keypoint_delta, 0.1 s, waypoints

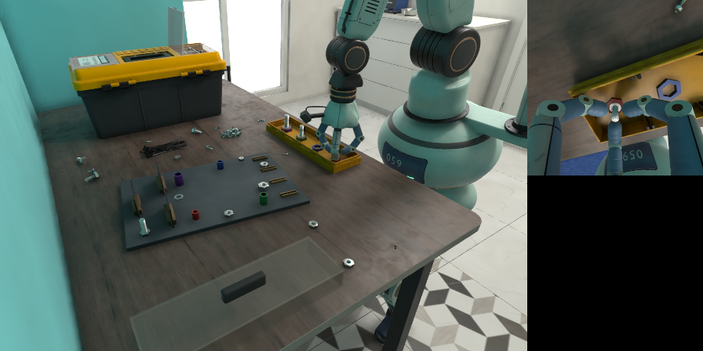R 183 431 784, 1 100 0, 31 0 95, 21, tips 0 -19 133, 16 9 133, -17 9 133. Base. Camera 453, -1 53 85, 100 1 0

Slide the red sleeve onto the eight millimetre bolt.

R500492500499500496501500504t500500500i500500500m500501500 B500500500
